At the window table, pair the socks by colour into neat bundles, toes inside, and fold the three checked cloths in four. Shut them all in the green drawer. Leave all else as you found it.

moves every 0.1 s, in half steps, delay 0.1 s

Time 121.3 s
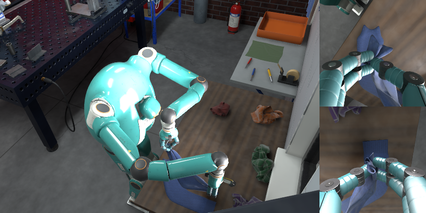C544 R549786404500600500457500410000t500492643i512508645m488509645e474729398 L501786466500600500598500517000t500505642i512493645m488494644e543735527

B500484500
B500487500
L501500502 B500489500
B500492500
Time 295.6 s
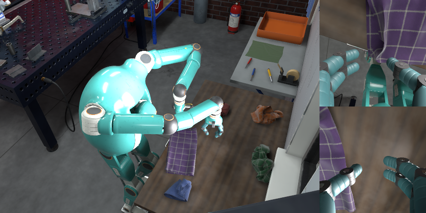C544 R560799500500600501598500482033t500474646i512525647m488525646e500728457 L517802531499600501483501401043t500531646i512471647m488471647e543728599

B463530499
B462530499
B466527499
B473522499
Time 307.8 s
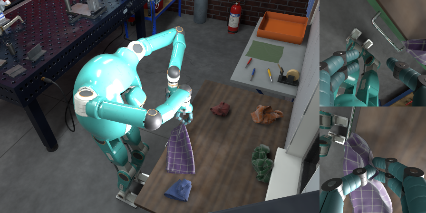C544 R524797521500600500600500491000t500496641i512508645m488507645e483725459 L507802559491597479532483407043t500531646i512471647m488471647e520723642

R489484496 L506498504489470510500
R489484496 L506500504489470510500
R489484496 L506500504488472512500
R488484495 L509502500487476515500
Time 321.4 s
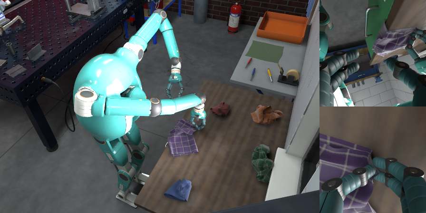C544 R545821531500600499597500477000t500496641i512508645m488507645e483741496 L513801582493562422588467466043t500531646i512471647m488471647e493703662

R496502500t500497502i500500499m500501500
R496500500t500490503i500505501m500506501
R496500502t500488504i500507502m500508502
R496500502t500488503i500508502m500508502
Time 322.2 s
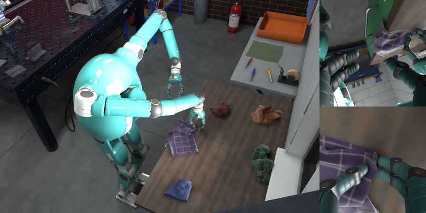C544 R544821532500600499597500477017t500483645i512516647m488516647e484741493 L513801582493562422588467466043t500531646i512471647m488471647e492703662

R496502502t500493501i500504500m500504500
R495502503t500493500
R495502503t500493500i500504500m500504500
R496502500t500494500
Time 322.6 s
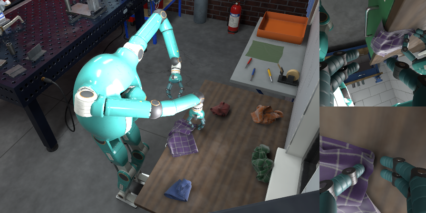C544 R543821532500600499597500477026t500477646i512520647m488520647e484741492 L513801582493562422588467466043t500531646i512471647m488471647e492703662

R496500500
hold
Rt500499500
hold
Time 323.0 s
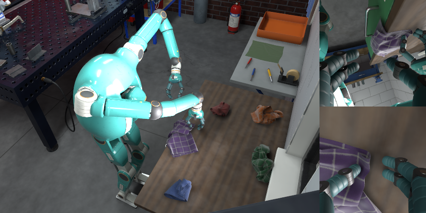C544 R542821532500600499597500477034t500472645i512523647m488523647e484741490 L513801582493562422588467466043t500531646i512471647m488471647e493703662

Rt500501500
Ri500501499m500501499
R500496500m500501500
R500488500t500502501i500501500m500501500
R500480500t500502500
R500476500e505478491
R498472501
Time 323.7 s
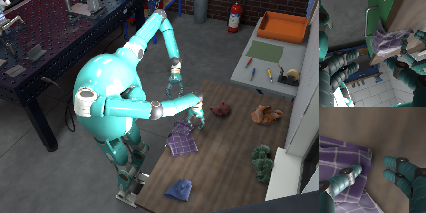C544 R542818532500600499597500477033t500474646i512524647m488524647e484739489 L513801582493562422588467466043t500531646i512471647m488471647e493703662

R494466501
R490462503
R489460501
R489458501
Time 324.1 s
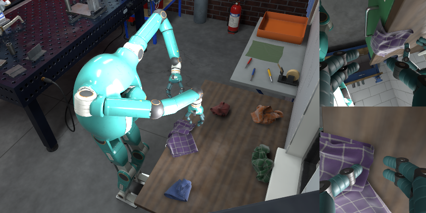C544 R541811532500600499597500477032t500475645i512524647m488524647e486734485 L513801582493562422588467466043t500531646i512471647m488471647e492703662

R489460501
R490468503
R492476502
R496488502
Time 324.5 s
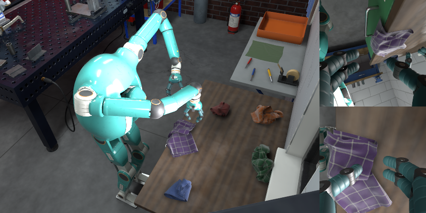C544 R539803532500600499597499477032t500475645i512524647m488524647e486729481 L513801582493562422588467466043t500531646i512471647m488471647e492704662

hold
R500500500
hold
R498500496t500499500i500501500m500501500
R491500487500496500500
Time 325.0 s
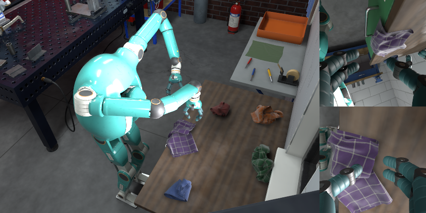C544 R538801533500600499597500477032t500475645i512524647m488524647e486729481 L513801582493562422588467466043t500531646i512471647m488471647e492704662

R482502473500490500500
R473502458500484500500m500501500e493492441
R465502446501482502500e490490429
R462500441501480502500
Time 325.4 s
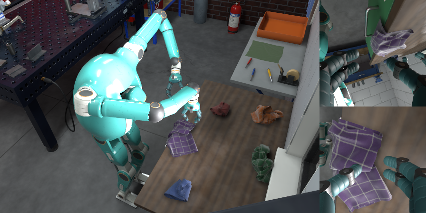C544 R535801527500600499599500484034t500474645i512525647m488525647e486728473 L513801582493562422588467466043t500531646i512471647m488471647e492704662

R462502441500478500500
R462502441500478500500
R460502441499480503500
R460502441499480503500
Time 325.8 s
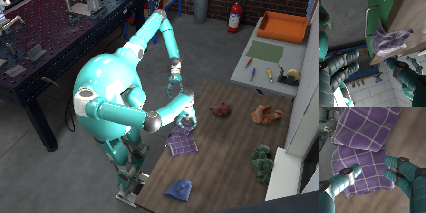C544 R526802514501600500600499500034t500474645i512525647m488525647e482727456 L513801582493562422588467466043t500531646i512471647m488471647e493703662

R463502442500480500500e471490441
R462502441500480500500e469488442
R463502442501480502500e467490445
R465506446501480502500
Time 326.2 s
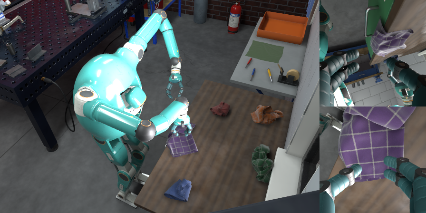C544 R518802501501600500599499515034t500474645i512525647m488525647e475725442 L513801582493562422588467466043t500531646i512471647m488471647e493703662

R467510451500482500500
R473522462498488501500
R481530474498492501500
R483534479500494500500
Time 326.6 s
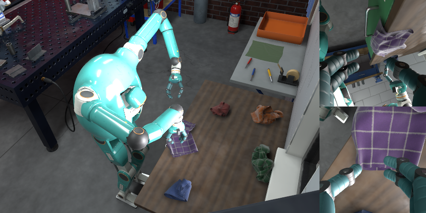C544 R511804491500600500596500527034t500474645i512525647m488525647e468725433 L513801582493562422588467466043t500531646i512471647m488471647e493703662

R483534479501494502500
R486532480
R488530484500496500500
R494524492
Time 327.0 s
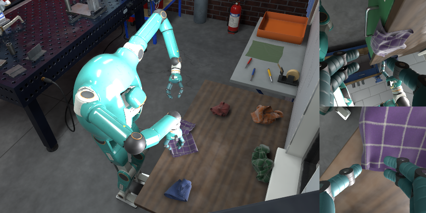C544 R507812486499600500595500531034t500474645i512525647m488525647e465729430 L513801582493562422588467466043t500531646i512471647m488471647e493703662

R499520498
R501518502
R500518500
R500518500
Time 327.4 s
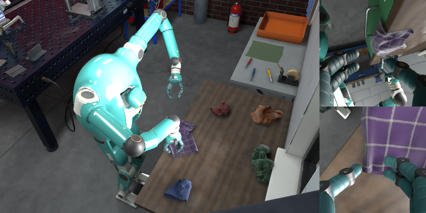C544 R507817485500600500594500533034t500474645i512525647m488525647e465731429 L513801582493562422588467466043t500531646i512471647m488471647e493703662

R500516500
R500514500
R500510500
hold
